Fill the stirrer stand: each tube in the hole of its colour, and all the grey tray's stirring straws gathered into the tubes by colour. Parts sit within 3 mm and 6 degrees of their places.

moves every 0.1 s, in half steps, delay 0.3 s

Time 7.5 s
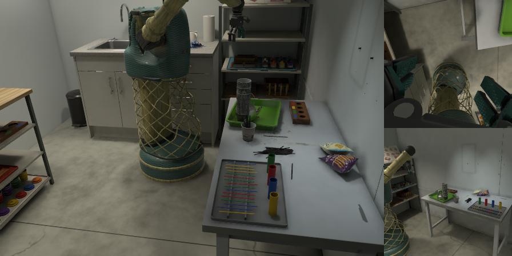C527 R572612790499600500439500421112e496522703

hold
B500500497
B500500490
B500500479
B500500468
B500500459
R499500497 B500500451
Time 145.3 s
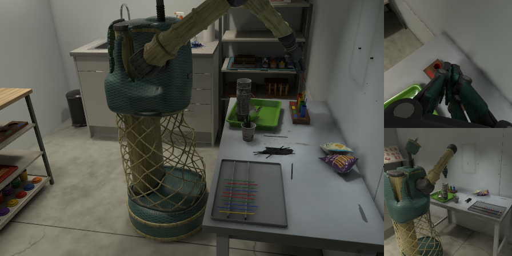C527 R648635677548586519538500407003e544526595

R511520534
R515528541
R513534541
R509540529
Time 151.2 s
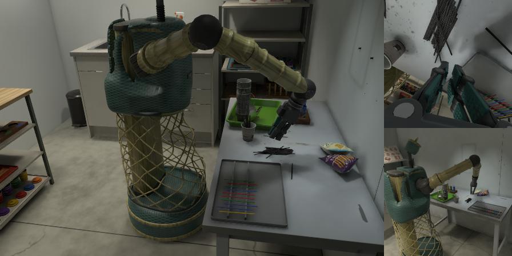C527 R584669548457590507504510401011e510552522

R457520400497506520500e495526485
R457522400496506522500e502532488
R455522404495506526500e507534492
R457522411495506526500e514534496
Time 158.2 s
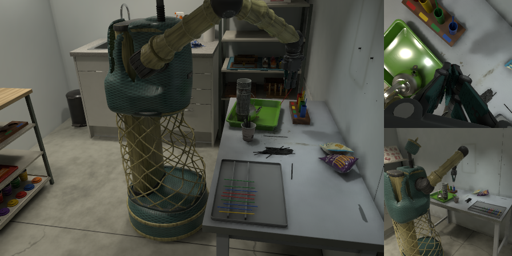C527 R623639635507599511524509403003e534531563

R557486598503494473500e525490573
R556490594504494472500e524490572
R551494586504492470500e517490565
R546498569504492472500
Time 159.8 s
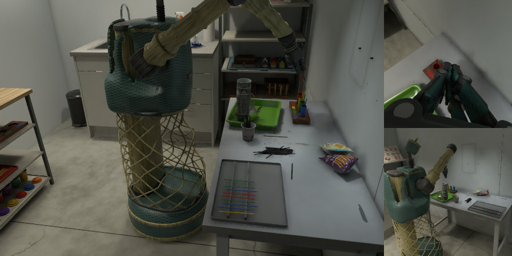C527 R648635677548585519538500407003e543525596

R506510513
R510518527
R514526539e524524528
R515532541e525528530
R513540530502500501500e523524531
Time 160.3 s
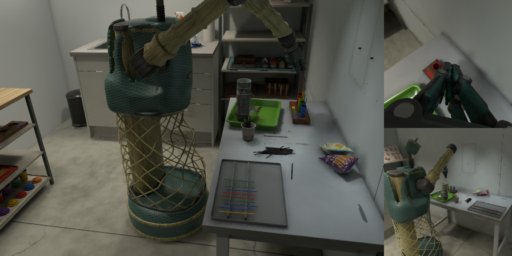C527 R648636678548586519538500407003e545526598

R507546517e517518529
R502552507e515518524
R501558504e515520524
R500564500e517522525
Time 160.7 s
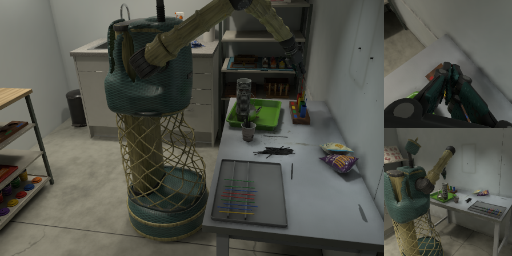C527 R651642685548586519538500407003e549531603

R500566500e516522527
R500566500e517524529
R501558498e514520526
R499532497
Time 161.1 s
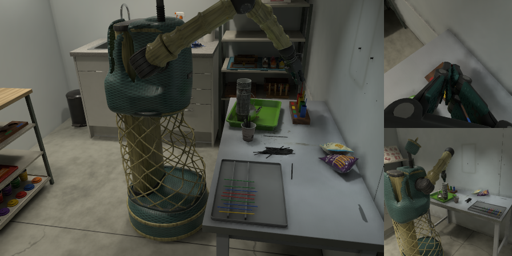C527 R652655686548586520537500407003e552535608

R499508497
hold
hold
hold
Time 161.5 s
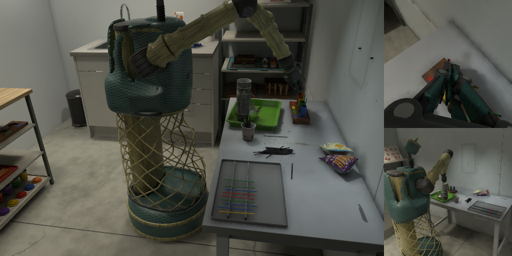C527 R652667685548585520538500407003e555539614

hold
R499498502
hold
hold
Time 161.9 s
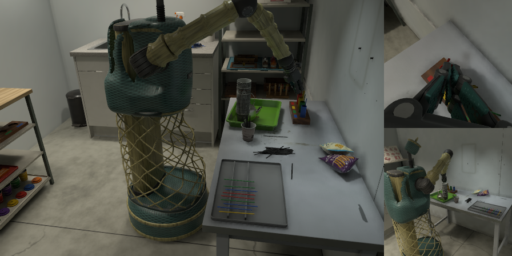C527 R652666685548585520538500407003e555539614

R499500502
hold
hold
R500498500500500500505
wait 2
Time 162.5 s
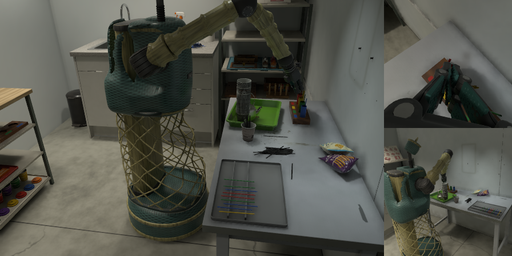C527 R652666686548586520537500407003e555539614

hold
R494492498
R489474496
R482464490499502504500
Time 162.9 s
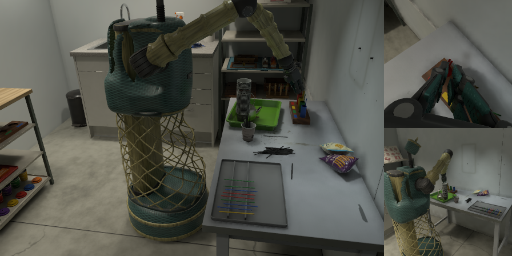C527 R652666686548586520538500407011e555539614

R477468481499504515500
R471476467498506523500
R468480453497508527500e498520416
R460482439497508527500
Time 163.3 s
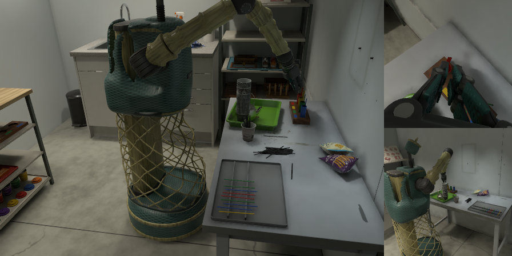C527 R648660684545588518536501407011e553536608

R453488422497508527500
R451494409497506527500e480508412
R450498400497506527500e477510409
R449502397498508525500e473508414
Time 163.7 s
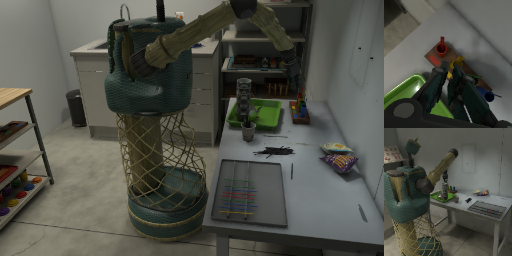C527 R641657673530594515531505405011e552538595

R450504400498506523500e470506422
R452506402499506521500e469508425
R452506401497506520500e468510427
R451508398497506520500e465508430
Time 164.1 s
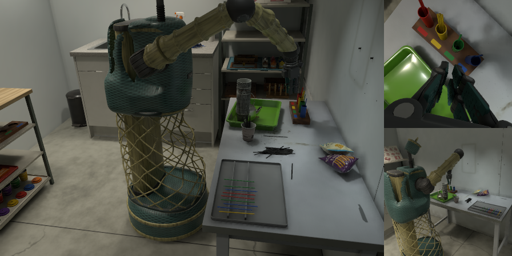C527 R630656652514598513524509403011e546539577

R453510399498506518500e466508435
R452512401498506518500e465510437
R453512399498504518500e464512439
R454512397498504518500e463512442
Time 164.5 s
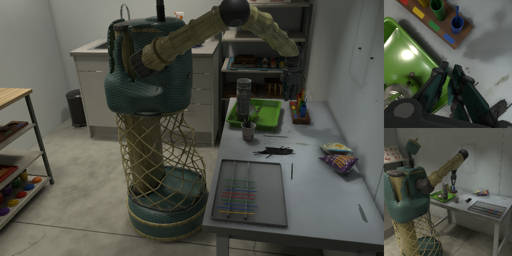C527 R618658628499599511518511402011e537540557

R455512399496504518500e464512447
R455514399496506518500e463514449
R454514401498506518500e462512451
R455516399498504518500e463514453
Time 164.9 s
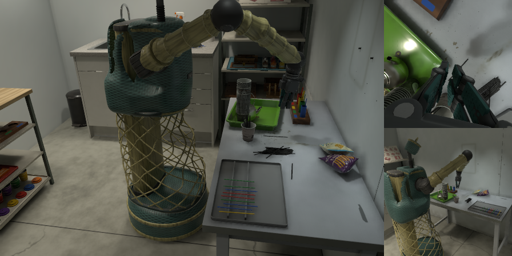C527 R609660609489599511514512402011e531542547

R455516399497504516500e463514455
R455516399497504516500e464516458
R454514401498506518500e465516460
R454516401498506518500e468516463
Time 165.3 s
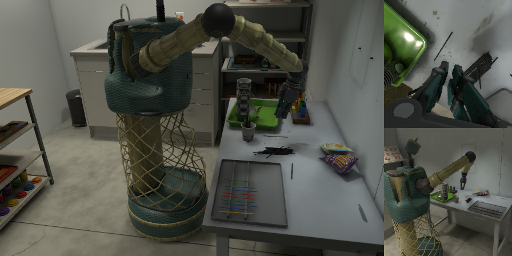C527 R600663588477597510509512401011e522545536

R455518399496504518500e470516466
R455520399496504518500e473518469
R454520401496504518500e474520472
R456518402498506518500e477518475
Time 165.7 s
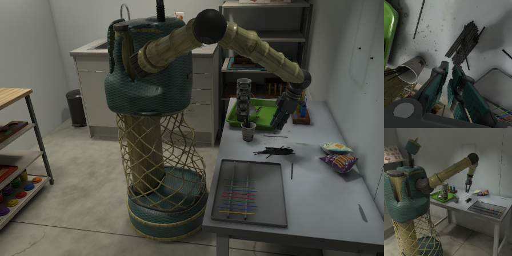C527 R590666567466593510503512401011e514548527

R456518402498506518500e480518478
R455518404495504520500e484522480
R453518403495504520500e490526481
R453520403496506522500e495526485
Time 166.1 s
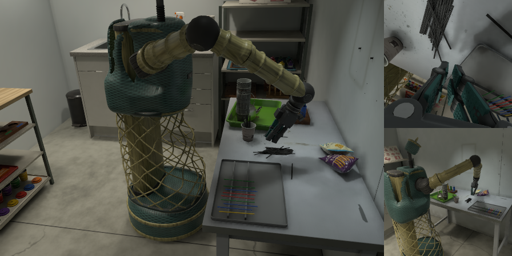C527 R578671543453588511497511401011e507553519

R453522403496506524500e500530487
R454522408495506526500e508534490
R458522415497508527500e515536495
R462520427497508527500e522538499
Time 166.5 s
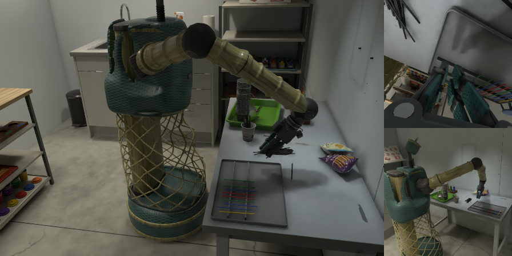C527 R569674524442581512492509401011e505558516

R467518444495506526500e526534505
R475514462496506524500e529532508
R482512479496506524500e530532511
R491508490496504518500
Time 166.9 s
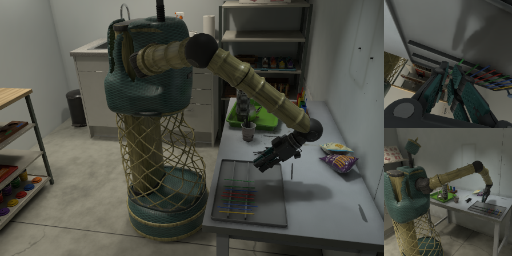C527 R560679507428568515485505401011e507565514

hold
R500500500499500502500
R497498501
R501500503
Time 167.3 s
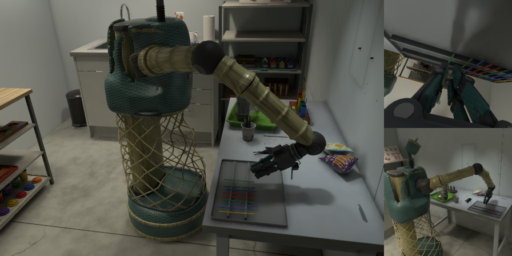C527 R557681502420557516480500402011e512572516

R497508503
R485522505
R477532505
R482534504
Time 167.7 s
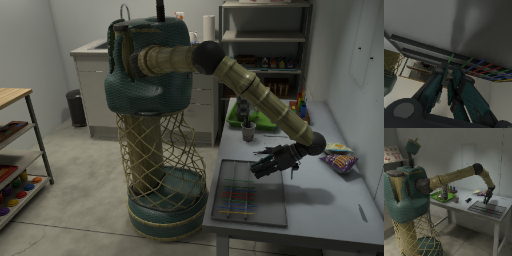C527 R557682502420557516480500402011e513572516

R490524503
hold
R497500501
hold
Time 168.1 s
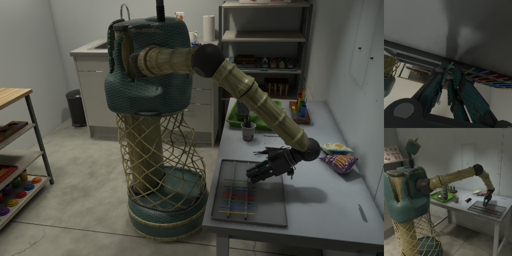C527 R553688503419557516480500402011e512574515

hold
R500498500500500500496
hold
hold
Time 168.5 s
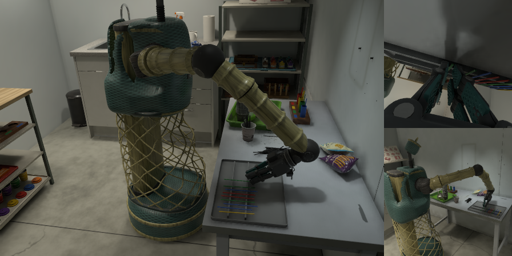C527 R553689503420557516480500402011e512575515

hold
hold
hold
hold
hold
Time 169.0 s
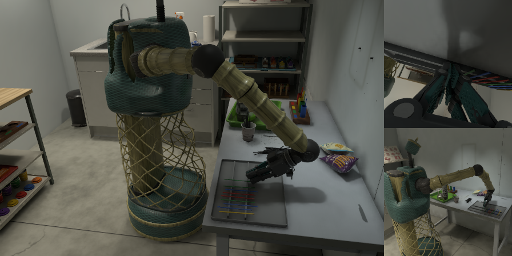C527 R553688503420557516480500402003e512575515

R502500501
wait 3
R499482502
R501466503501500498500e483480494
R504460508500496489500
R507466515501494479500
